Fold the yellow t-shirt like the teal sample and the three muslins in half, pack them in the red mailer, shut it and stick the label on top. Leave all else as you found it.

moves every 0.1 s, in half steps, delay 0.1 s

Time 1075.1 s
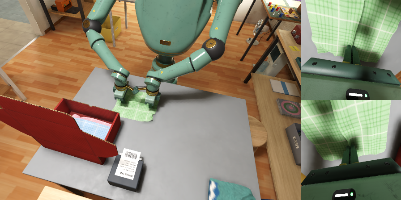C552 R475697398501600500478500403002e434615452 L515697391500600499524501597002e574600396

R500472500 L503470500
R501462496499498502500 L501460496500498500500
R502452491496498502500 L502452491497496500500
R503446487496496502500 L502446488496494502500e514450473
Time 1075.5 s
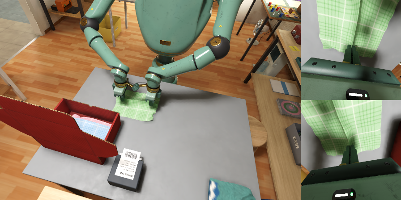C552 R475689398500600499478499402002e431612451 L516689391500600498523502597002e577594392

R503444487496496502500 L502446488496494502500
R503444487496496502500 L502446488497496500500
R503446487496494502500 L503446490497496500500
R503446487497494500500 L502444488496496499500
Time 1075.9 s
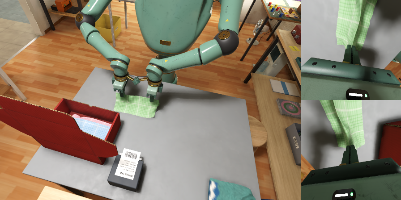C552 R476677395499600495481495402002e428607449 L516677388499600495519505598002e580585388

R503446487496496499500 L503446487494496501500
R501448480493496502500 L504448480493496502500
R502452473489498504500 L503450474490496502500
R502452466489498504500 L503452471487498503500
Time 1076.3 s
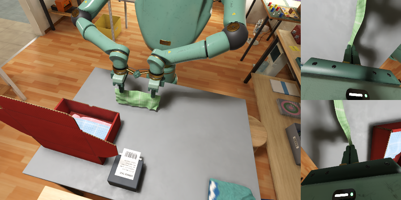C552 R476665391498600491485490402002e426602446 L517664384498600490516510598002e582577385

R502450466489498504500 L500452472487498503500
R502450466487498503500 L500450472489498504500
R501450467487498503500 L501450470489498504500
R501450467487498503500 L504452470487498503500
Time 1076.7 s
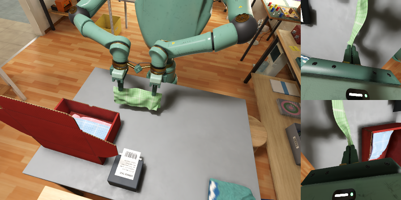C552 R477654384496598482486481403002e426598443 L517653378495598482514519597002e585569383

R503452468487498503500 L503452471487498503500
R501452467489498504500 L501450470487496503500
R501450467489498504500 L501450470487496503500
R501450467486498504500 L503450471487498503500
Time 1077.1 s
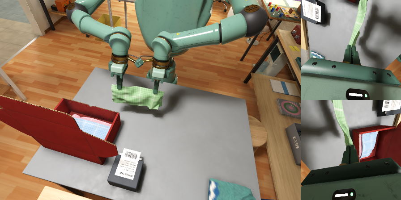C552 R477642376494596474488473404002e426593439 L517642371494596472511528595002e588561383

R503454468487498503500 L502454473490498502500
R502472481493498502500 L500472484493498502500
hold
hold
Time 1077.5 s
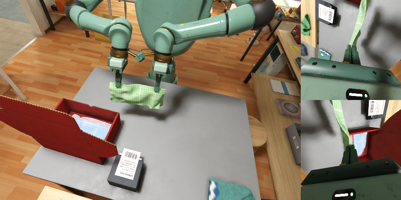C552 R477634371492594467490466406002e427590437 L518634366492594466510534593002e589557383

R500502500
hold
B500499499
B500492497
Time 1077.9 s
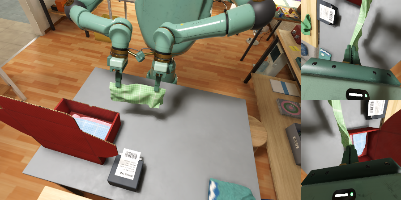C552 R477634371492594467490466406002e427590437 L517634366492594466510535593002e589557383

L500502500 B500482493
B500471488
B499462483
B499456481
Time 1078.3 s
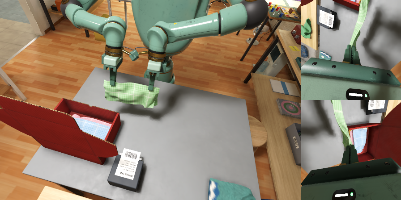C552 R465634375491594467488466407002e414590444 L506634369491594467512534593002e574558384

B500453480
B500453480
R500502500 B499456481
B499462484
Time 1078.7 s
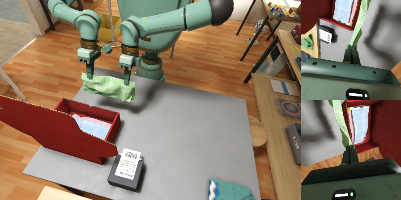C552 R439634385490594468482466408002e393590456 L479634376490594467518534592002e549558387

B500471488
B500481492
hold
hold
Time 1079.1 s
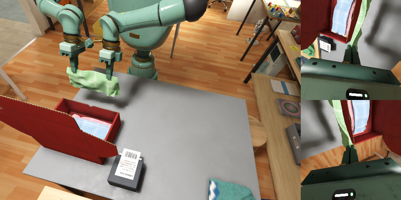C552 R425634391489594468479466408002e383590462 L465634381489594467521535592002e538558389

hold
hold
hold
hold
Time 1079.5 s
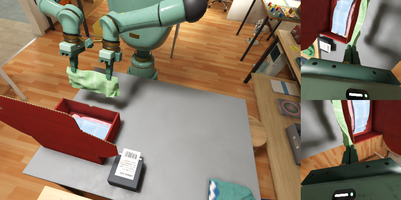C552 R426634391488594468479466408002e384590462 L465634381488594467521534592002e538558389

hold
R502500501 L503500500
Re497500495 Le504496498
R500500500e494504492 Le503500497
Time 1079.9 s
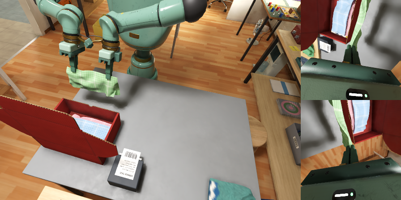C552 R426634391488594468479466408002e383591462 L465634381488594467521535592002e539558389

Re493506489 Le503502497
Re493504489 L500498500e503500497
Re493506489 Le503502497
Re492508488 Le504504495
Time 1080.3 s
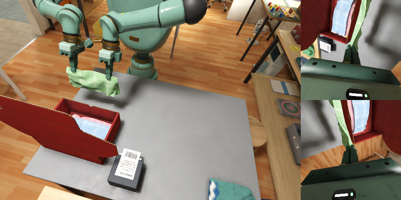C552 R426634391488594468479466408002e382593460 L465634381488594467521535592002e539559388

Re490510487 Le504508495
Re491510485 Le504508495
R502500501e491508485 Le504506495
Re491506485 Le503506497
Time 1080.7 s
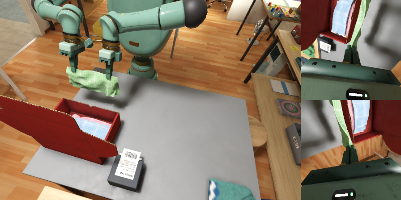C552 R426634391488594468479466408002e380597457 L465634381488594467521534592002e540562387

Re491506485 Le503506497
Re491506485 Le503506497
Re491506485 Le503508497
Re491504485 L500502503e503508497
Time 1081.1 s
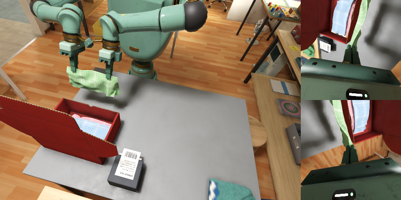C552 R426634391488594468479466408002e378599455 L465634381488594467521534592002e540565386

Re491504485 Le503508497
Re491504485 L502502501e504510498
R500504500e493504486 Le504508498
Re495502491 L500504500e501506498
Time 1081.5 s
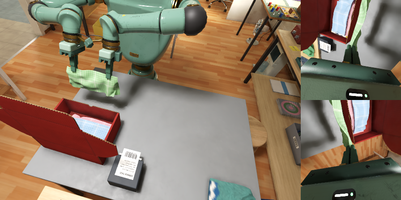C552 R426634391488594468479466408002e377602452 L465634381488594467521534592002e541568385

Re498498493 Le500502500
R502502501e498496496 Le502500501
Re498496496 L502504501
hold
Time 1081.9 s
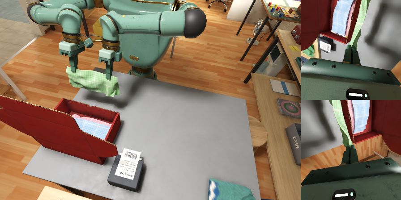C552 R426634391488594468479466408002e376602451 L465634381488594467521534592002e541570385

hold
hold
hold
hold
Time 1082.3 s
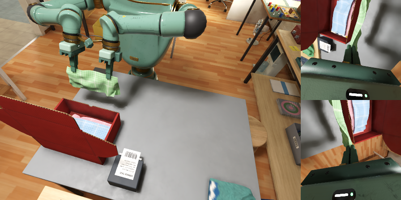C552 R426634391488594468479467408002e376602450 L465634381488594467521534592002e541570385

R498504496498500499500 L498502496
R492502472494500501500 L492502472496500499500
R482500449490500500500 L483500448490500500500
R480500437488498498500 L480500437487500500500
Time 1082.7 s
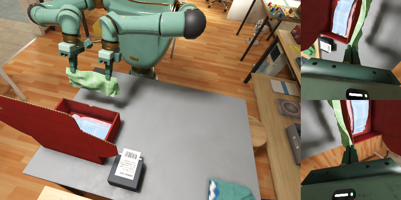C552 R425634387488593466479464409002e377605450 L464634377489593465521536591002e540571384

R476500434487498500500 L478500435487500500500
R478498435487500500500 L478500438487500500500
R478498435486500499500 L480500437487500500500
R482502434484500500500 L481502435489500501500
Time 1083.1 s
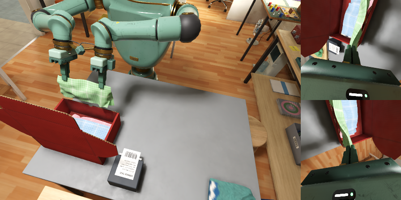C552 R420633372490590459479457412002e381609447 L459633363490590458521544587002e536575384

R482504434485500503500 L482502434487500503500
R483506432486500504500 L483504432486500504500
R483504432486500504500 L483504432486500504500
R483506432486500504500 L483506432486500504500
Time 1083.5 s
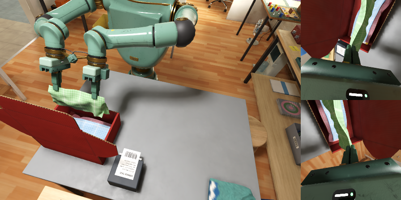C552 R416634358488586450480449416002e386612442 L456634348489586450520551583002e533580383

R483506432485500503500 L483504432486500504500
R485504433485500503500 L485504433486500504500
R485506436486500504500 L485506436486500504500
R489512450490500502500 L488510451489500504500
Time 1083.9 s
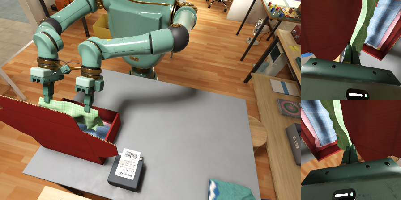C552 R412635343487581442482441421002e392613437 L452635333487581443519559579002e528585383

R492518465493500502500 L491518467
R493520474494500501500 L493520474495500503500
R493522476494500501500 L493520476
R495522475 L493520476496502502500
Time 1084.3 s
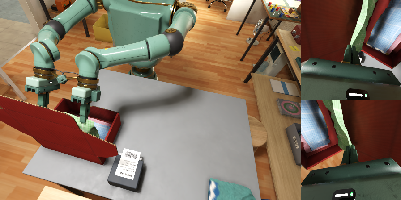C552 R411638335486578439482437424002e396614435 L450638326486578439518563576002e525589384

R495522478496500502500 L495522478
R499522486 L497524485497500500500
R499526494 L498526493
R498528499 L498528499e496504502
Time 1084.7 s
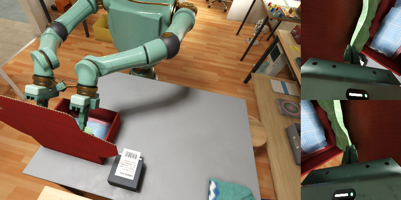C552 R410643331485577437483436425002e398616434 L449643321485577438518564575002e523593384

R498530499 L500528500
R498530499 L501528498
R501528498 L500530497
R501528498 L500530497
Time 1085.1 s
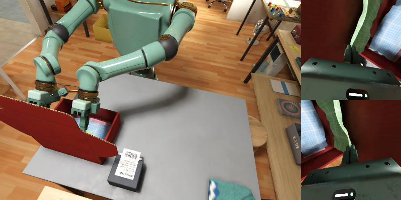C552 R409649330485576437483436426002e399618434 L449649321485577438518564575002e522596385

R501528498 L500526500
R500518500 L500516500
L502508501
R501508506 L501510506
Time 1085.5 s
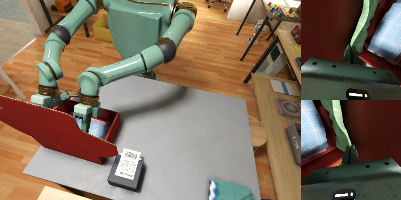C552 R409653330485576437483435426002e400620435 L449653320485577438518564575002e522598385

R502514507 L501514508
R501512506 L501512506
hold
R502502501
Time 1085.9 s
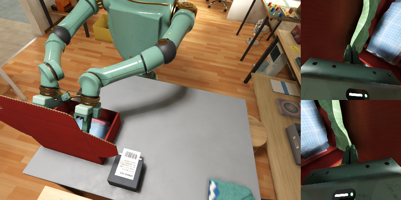C552 R410655331485576437483435426002e399621435 L449655321485577438518564575002e522599385

hold
hold
hold
hold
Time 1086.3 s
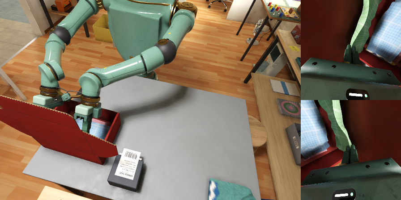C552 R410655331485576437483436426002e399621435 L449655321485577438518564575002e522599385

R500500503
hold
hold
R500500500
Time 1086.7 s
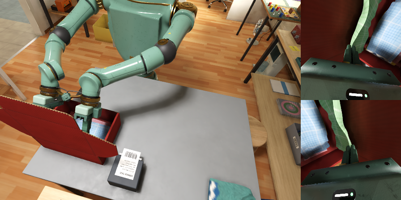C552 R410655331486576437483435426002e399621436 L449655321485577438518564575002e522599385

hold
hold
R502508504 L502506504
R501516508 L502514510
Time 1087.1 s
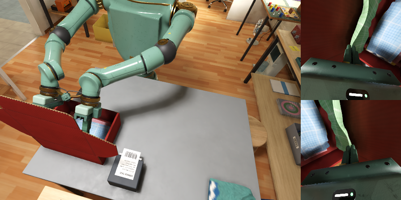C552 R410656331486576437483436426002e399621436 L449656322485577438518564575002e522599385

R503520513 L503520513
R503518515 L503520515
R504520517 L504520517
R505520519 L506520518
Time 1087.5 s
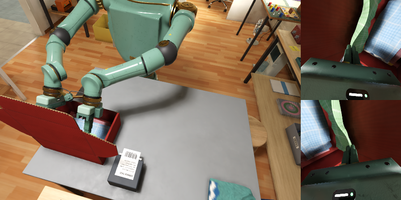C552 R410660334486576437483435426002e397624438 L450660325485577438518564575002e523600384

R505520519503500500500 L506522521503500500500
R505522522506500499500 L505522522504500498500
R507522524507500498500 L507522524507500498500
R507522524507500498500 L507522524507500498500e504494498
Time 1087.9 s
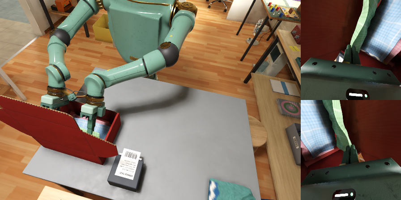C552 R412664339486579440482438424002e395627440 L451664329486579440519562576002e525602384

R507522524510500498500 L505522525510500498500
R505524525513500497500 L505522525513500497500
R505524525515500497500 L505524525515500497500
R505524525517500496500 L505526525517500496500
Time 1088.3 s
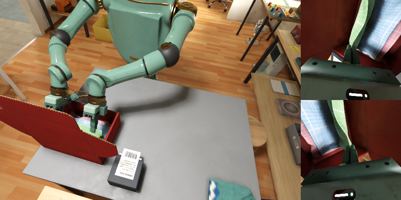C552 R413669344488584447481445418002e395628442 L452669335487584447520554582002e525602384

R508526525518500494500 L505526525518500497500
R505526525519500495500 L507524524519500495500
R507526524521500497500 L507524524519500495500
R507524524521500497500 L505526525519500495500
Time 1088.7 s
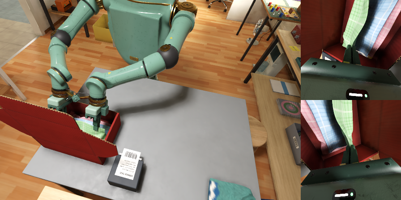C552 R414674349491591459480458412002e396628441 L454674340490591459521542588002e525605384

R507524524522500495500 L505526525522500495500
R506522521522500495500 L506522521522500495500
R505520519522500495500 L505520519522500495500
R505520519522500495500 L505520519522500495500
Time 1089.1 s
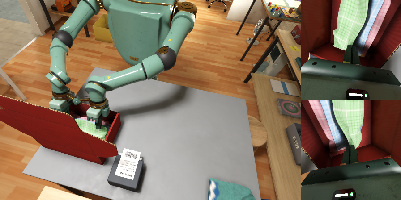C552 R415678354494597475478474406002e400627438 L455679344494597475523526594002e522608385

R503518518519500495500 L503518518519500495500
R506516515514500496500 L503516515514500496500
R504514514511500496500 L504516514511500496500
R504514514511500496500 L504514514510500498500
